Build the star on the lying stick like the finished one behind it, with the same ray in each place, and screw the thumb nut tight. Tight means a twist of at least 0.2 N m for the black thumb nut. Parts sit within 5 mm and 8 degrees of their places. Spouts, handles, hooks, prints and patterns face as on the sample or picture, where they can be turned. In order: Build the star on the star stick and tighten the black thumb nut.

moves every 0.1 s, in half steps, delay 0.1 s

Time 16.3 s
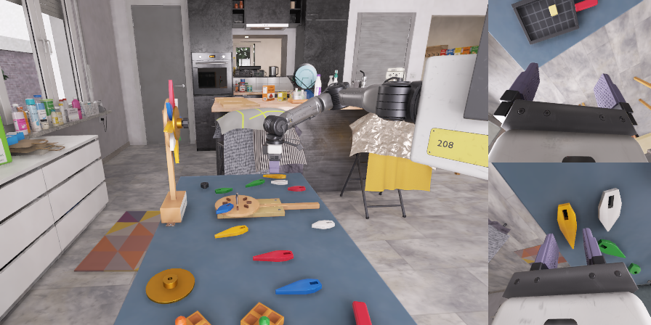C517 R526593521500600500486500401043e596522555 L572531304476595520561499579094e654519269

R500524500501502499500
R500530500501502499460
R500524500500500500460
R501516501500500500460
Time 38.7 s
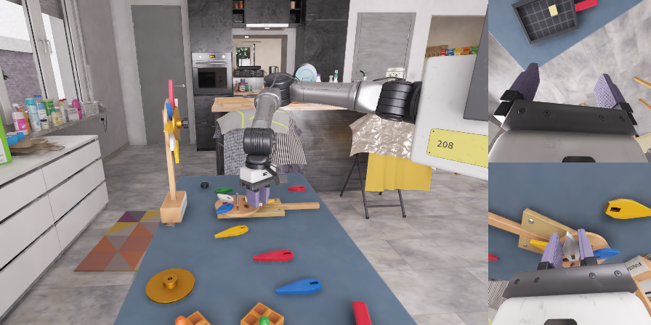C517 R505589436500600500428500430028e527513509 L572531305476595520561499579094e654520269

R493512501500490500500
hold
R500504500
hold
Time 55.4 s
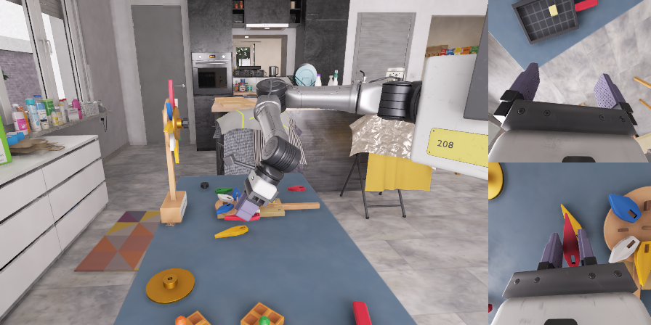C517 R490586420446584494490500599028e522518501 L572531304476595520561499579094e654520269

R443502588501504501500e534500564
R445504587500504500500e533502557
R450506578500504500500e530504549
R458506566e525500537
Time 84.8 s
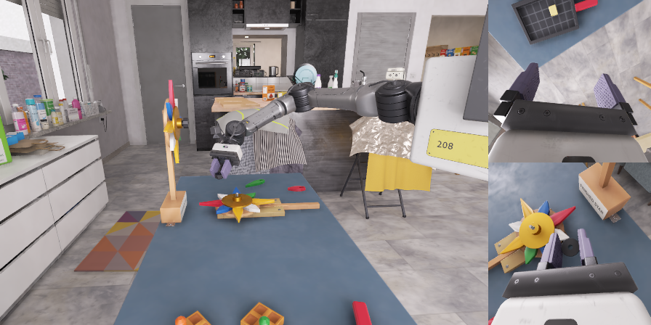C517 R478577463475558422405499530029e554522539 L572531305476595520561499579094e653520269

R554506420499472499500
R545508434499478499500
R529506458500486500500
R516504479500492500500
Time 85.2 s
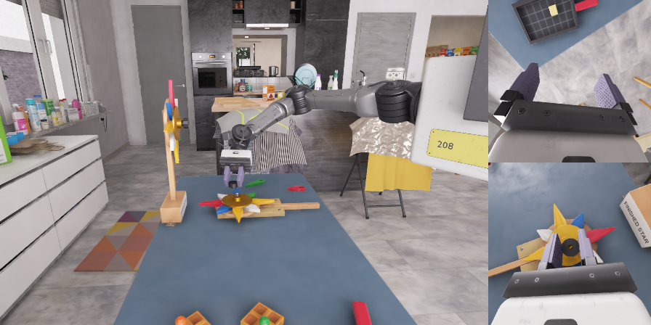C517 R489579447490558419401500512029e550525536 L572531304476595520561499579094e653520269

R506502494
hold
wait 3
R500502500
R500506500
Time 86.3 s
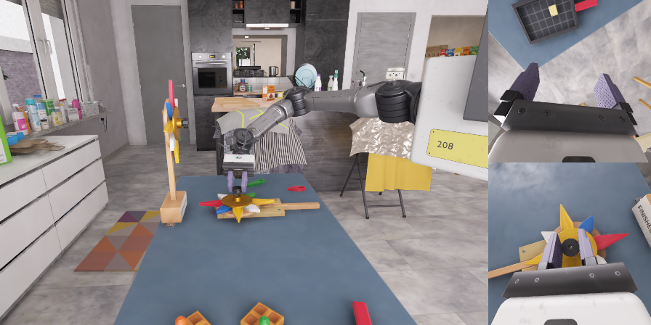C517 R490581445492558419401500510029e549525535 L572531304476595520561499579094e653520269

hold
hold
R500502500500502500510
R500502500500500500509
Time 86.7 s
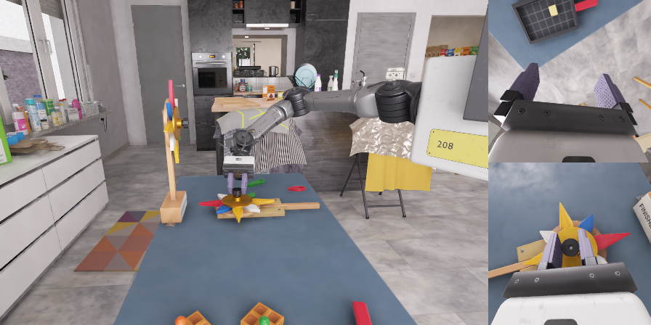C517 R490582445492558419401500510029e549526535 L572531305476595520561499579094e653520269

R500502500500500500500
hold
hold
R500498497504496501500
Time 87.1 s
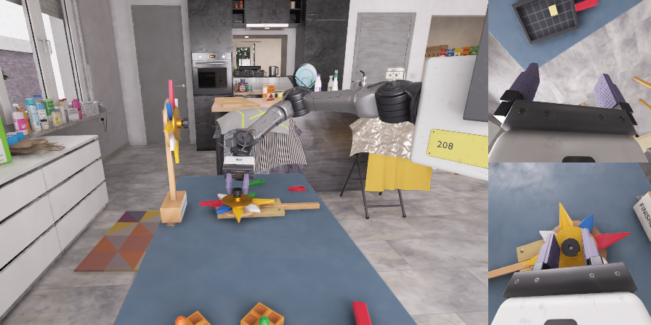C517 R490583445491558419401500511039e549526535 L572531304476595520561499579094e653520269

R500500497511492500500
R500502497518486499500
R501502496524482499500
R503502497527480499500
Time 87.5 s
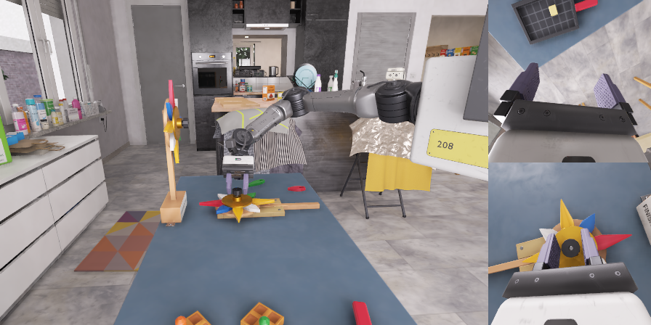C517 R490583445496564423400499504038e548526534 L572531305476595520561499579094e653520269

R503502497528480501500
R501504499530480502500e474494478
R503504497528478503500
R503502497528478503500
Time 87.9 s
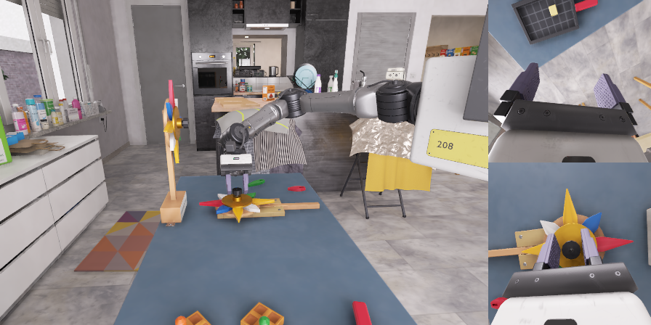C517 R491584444506579439401499489038e543526529 L572531305476595520561499579094e653520269

R504504499530480505500
R503504500528480506500
R501504501527480508500
R500506506528478509500
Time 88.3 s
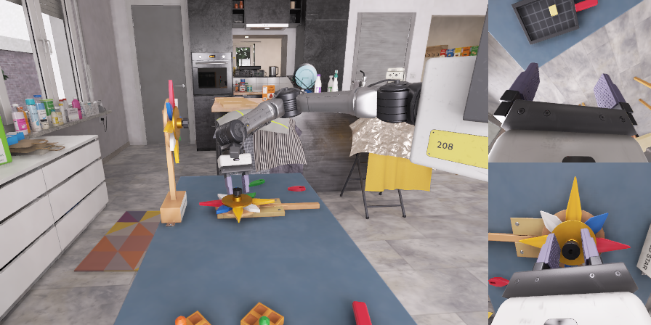C517 R491584444511590459404500473038e538526524 L572531304476595520561499579094e653520269

R500506508527478510500
R500506508527480510500
R498504510525480512500
R496502510524480513500
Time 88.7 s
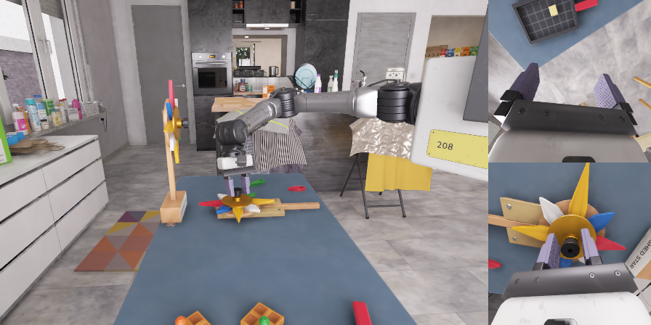C517 R491585446509598480409500458038e534525520 L572531305476595520561499579094e653520269

R496502510524480513500
R497502508518484510500
R497502506511484506500
R499500501506458503500
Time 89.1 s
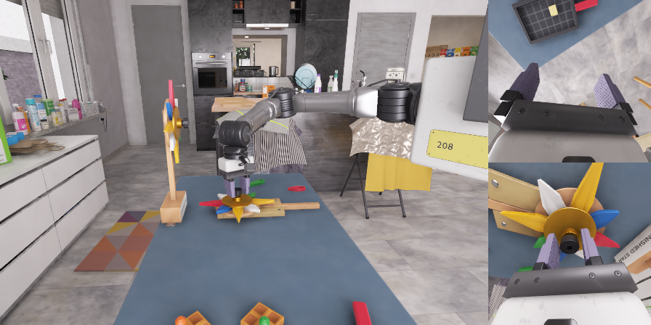C517 R490586448501600497417499445038e532525517 L572531304476595520561499579094e653520269

R500500500501426501500
R500500500500412500500
R500500500500410500500
R500500500500410500500
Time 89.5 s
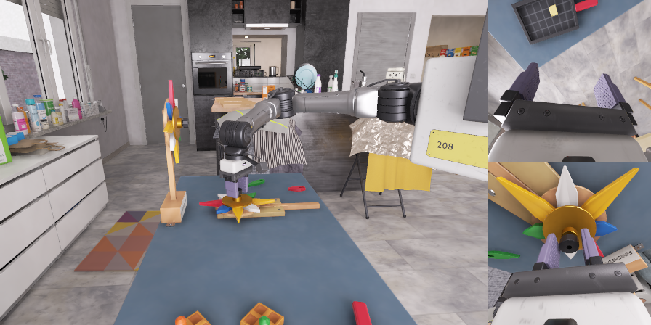C517 R490586448500600500451500413038e532525517 L572531304476595520561499579094e653520269

R500500500500410500500e499494499
R500500500500408500500
R500500500500408500500
R500500500500410500500
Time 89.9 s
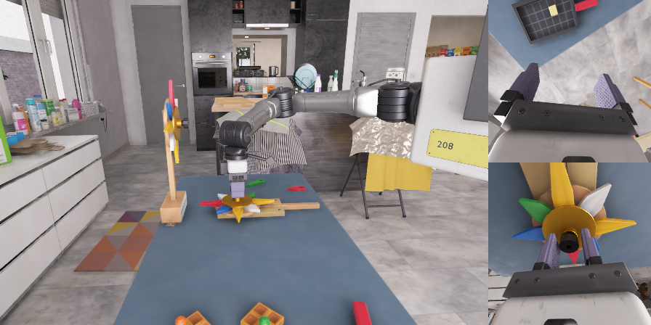C517 R490586448500600500519500402038e532525517 L572531304476595520561499579094e653520269

R500500500500414500500
R500500500500432500500
R500500500500454500500
R500500500500476500500
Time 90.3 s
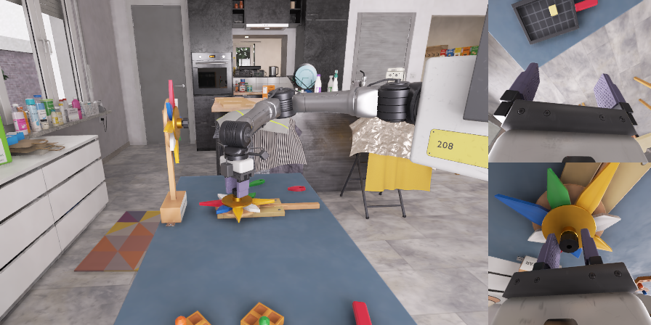C517 R490586448500600500575500434038e532525517 L572531304476595520561499579094e653520269

hold
hold
R500500500500502500488
hold
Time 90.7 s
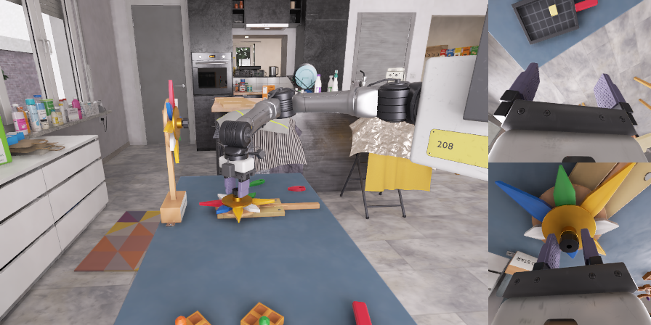C517 R490586448500600500579500439038e532525517 L572531304476595520561499579094e653520269

hold
hold
hold
hold
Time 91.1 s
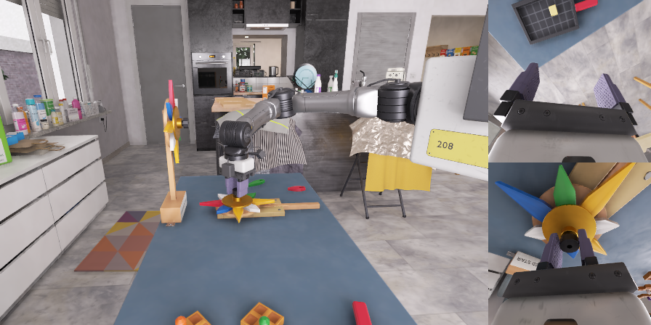C517 R490586448500600500579500439029e532525517 L572531305476595520561499579094e653520269

R500500500500502500500
R500502500500516500495
R500502500500536500500
R500502500500566500500e499496499
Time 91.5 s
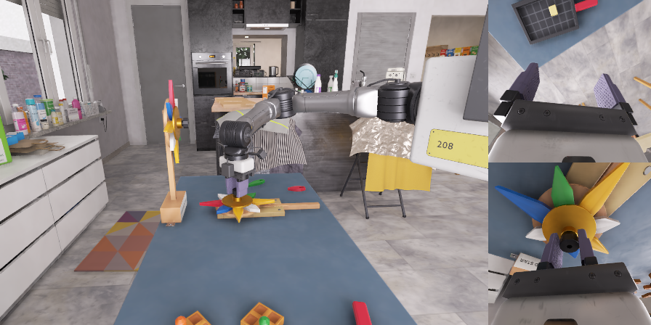C517 R490586448500600500573500432029e532525517 L572531305476595520561499579094e653520269

R500502500500592500500
R500502500500604500500
R500502500500608500500
R500502500500608500500
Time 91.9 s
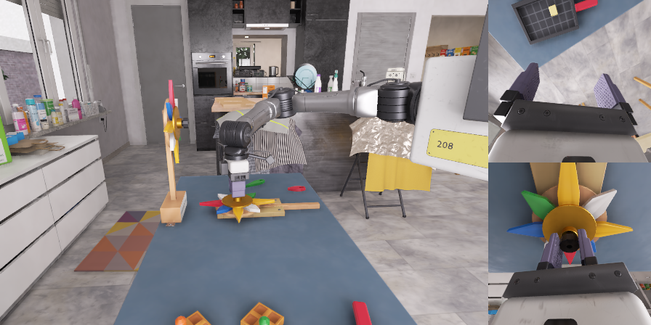C517 R490586448500600500512500401029e532525517 L572531305476595520561499579094e653520269

R500502500500606500500e499496499
R500502500500608500500
R500502500500608500500
R500502500500606500500
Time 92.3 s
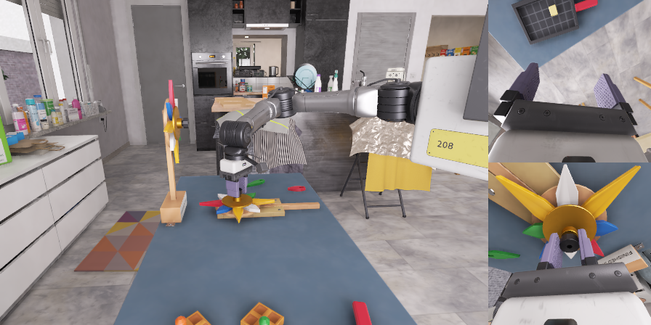C517 R490586448500600500428500430029e532525517 L572531305476595520561499579094e653520269

R500502500500606500500
R499502499500608500500
R499502499500608500500e499498499
R501502499500606500500
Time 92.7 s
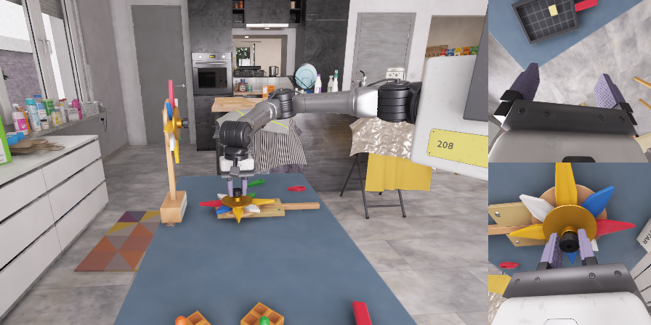C517 R490586448500600500400500494029e532526517 L572531305476595520561499579094e653520269

R501502499500606500500
R500502500500608500500
R500502500500608500500
R500502500500606500500e499498499
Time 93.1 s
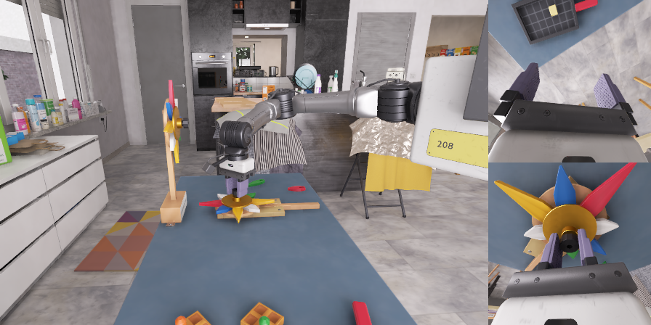C517 R490586448500600500427500569029e532526517 L572531305476595520561499579094e653520269

R500502500500608500500
R500502500500608500500
R500502500500606500500
R500502500500606500500
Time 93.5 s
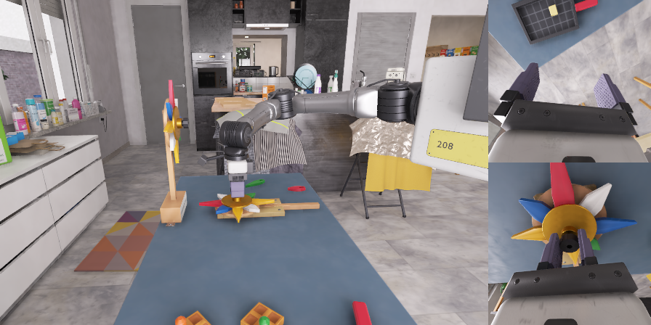C517 R490586448500600500501500600029e532526517 L572531304476595520561499579094e653520269

R500502500500608500500e499496499
R500502500500608500500
R500502500500606500500
R500500500500606500500
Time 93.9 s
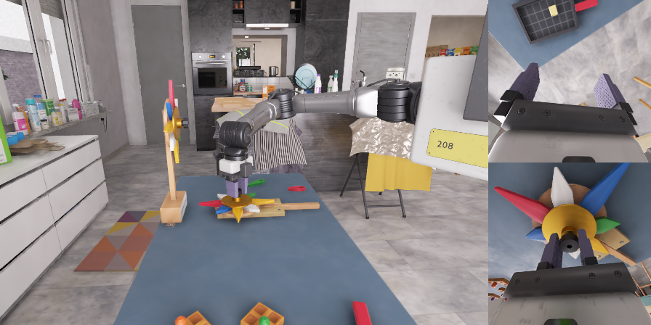C517 R490586448500600500573500568029e532526517 L572531305476595520561499579094e653520269

R501500501500608500500
R501500501500608500500
R500500500500600500510e499496499
R500500500500562500507
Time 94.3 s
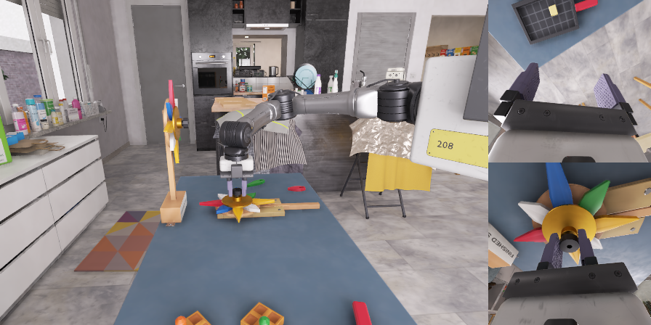C517 R490586448500600500600500494029e532527517 L572531304476595520561499579094e653520269

hold
hold
R500500500500500500500
hold
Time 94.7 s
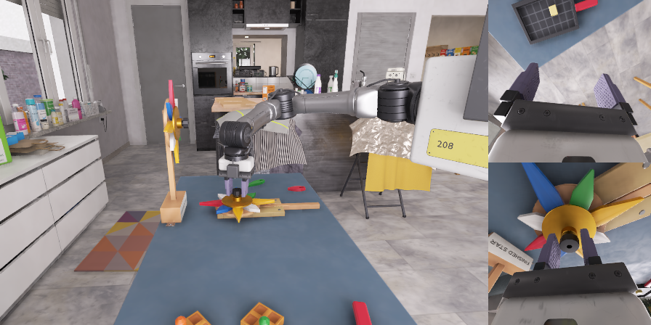C517 R490586448500600500597500476036e532526517 L572531304476595520561499579094e653520269

R500500500500492500500
R500500500500454500500
R500500500500414500500
R500500500500398500500
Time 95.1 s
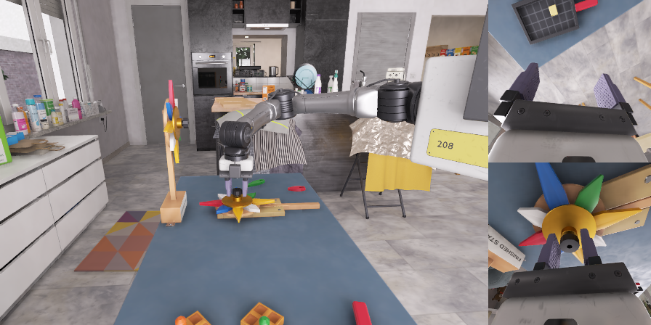C517 R490586448500600500600500500036e532526517 L572531304476595520561499579094e653520269

R500500500500394500500
R500500500500392500500
R500500500500392500500e499496499
R500500500499394501500
